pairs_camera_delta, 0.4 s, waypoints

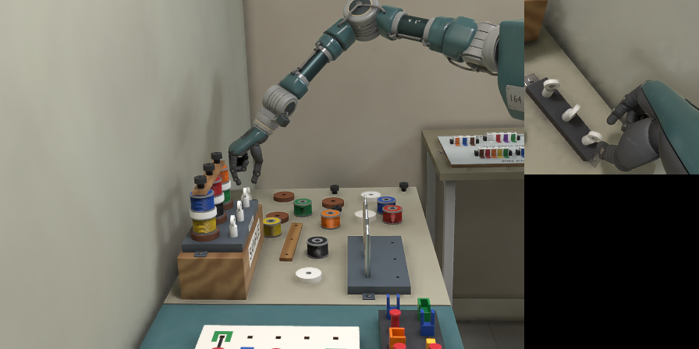R -42 13 1779, 5 95 30, -97 11 -20, 14, tips 15 27 124, 15 67 125, 6 44 75, -10 40 66, -21 39 60. Base. Camera 620, -6 -95 -30

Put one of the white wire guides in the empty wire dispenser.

position x=+5 y=+16 z=+5 grip=-9 thumb thumb_x=+0 thumb_y=+7 thumb_z=+0 index index_x=+0 index_y=-6 index_z=+0 middle middle_x=-1 middle_y=+0 middle_z=+0 ring ring_x=+0 ring_y=+0 ring_z=+0 little little_x=+0 little_y=+0 little_z=+0 | base forward=+0 left=+0 turn_left=+0.0
